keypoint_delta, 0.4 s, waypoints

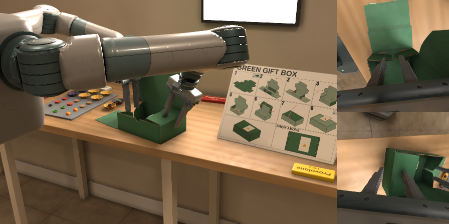R -3 550 1302, -33 90 27, -69 -43 58, 54. L -166 552 1455, 1 100 1, 64 -1 77, 38. Base. Camera 633, -1 37 93, 100 3 0

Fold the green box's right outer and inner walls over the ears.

R459516507544495512558528494 L499514500501502501495500494 B500500500
